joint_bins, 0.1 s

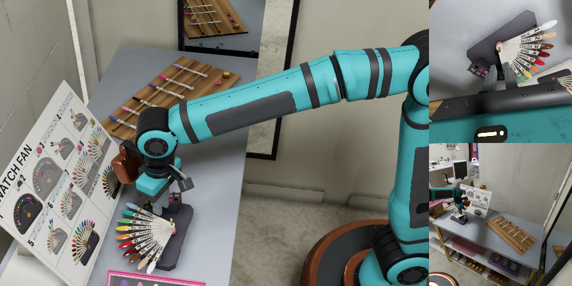R joints 4 6 105 0 69 33, 699 -43 848, 0 0 -100, 59 81 0, 17. Camera 697 738 1729, -11 -74 -66, -99 12 3

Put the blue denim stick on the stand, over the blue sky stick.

135 129 126 128 129 121 41
